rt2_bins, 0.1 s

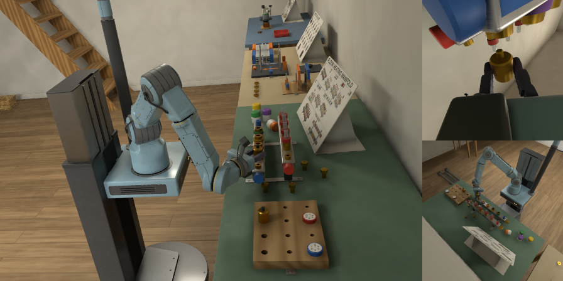R 504 -182 956, 70 71 1, -71 70 1, 30. Base. Camera 538 -1336 1591, -15 89 -44, 99 11 -11

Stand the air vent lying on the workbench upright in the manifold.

0 127 129 126 128 128 128 255 128 128 128
